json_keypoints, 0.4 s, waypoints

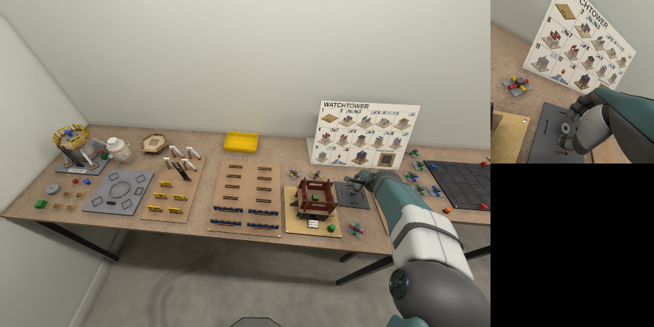R 380 679 64, -6 3 -100, 53 85 0, 34, tips 15 22 124, 24 72 125, 6 72 125. Base. Head 91 50. Camera -59 250 732, -1 64 -77, 100 1 0
{"arm": {"points": [386.9, 674.6, 183.6, 365.3, 655.7, 64.0, 394.0, 701.9, 63.9], "thumb": [14.8, 22.3, 123.9], "index": [23.7, 72.0, 125.1], "middle": [6.3, 71.5, 125.4]}, "base": [0.0, 0.0, 0.000], "head": [1.580, 0.874]}

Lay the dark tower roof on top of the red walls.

{"arm": {"points": [386.7, 673.9, 183.9, 365.3, 655.0, 64.2, 394.1, 701.2, 64.1], "thumb": [14.9, 22.1, 124.0], "index": [23.7, 72.0, 125.0], "middle": [6.2, 71.5, 124.9]}, "base": [45.8, 1.4, 0.057], "head": [1.579, 0.874]}
